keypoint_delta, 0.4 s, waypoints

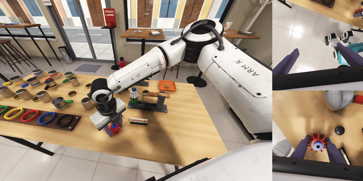R -104 445 203, 0 100 0, 68 0 73, 53. L -400 69 -24, 0 100 0, 95 0 32, 128. Base. Head -19 42. Camera 1309, 0 67 74, 100 0 0

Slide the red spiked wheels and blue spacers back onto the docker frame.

R500477500505501506495501494
